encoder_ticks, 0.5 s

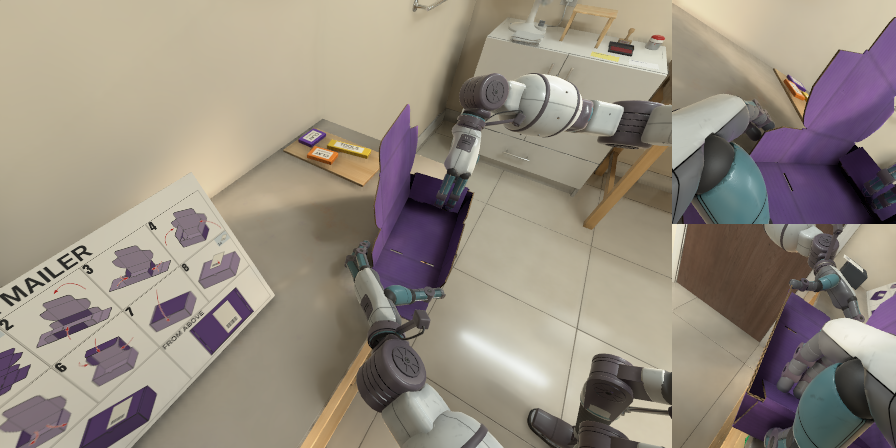R joints 78 40 -49 98 91 -80 -52, 687 -104 852, 1 3 -100, -10 99 3, 44, tips 22 31 153, 30 93 154, 6 98 155. L joints 41 46 -22 101 107 -40 17, 688 173 841, -11 -94 -31, -99 10 4, 119, tips 23 36 140, 30 -150 140, 6 -151 141. Torso joints 416. Base. Camera 581 588 1416, 38 -56 -74, -82 -58 2
2931,2498,1492,3158,3079,1143,1454,44,22,31,153,30,93,154,6,98,155,2519,2577,1795,3195,3266,1598,2245,119,23,36,140,30,-150,140,6,-151,141,416,0,0,2048

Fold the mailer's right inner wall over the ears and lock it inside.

2931,2497,1481,3150,3062,1139,1455,29,22,33,152,30,88,154,6,93,154,2520,2575,1791,3196,3261,1601,2253,119,21,44,131,30,-159,132,6,-160,133,415,0,0,2048
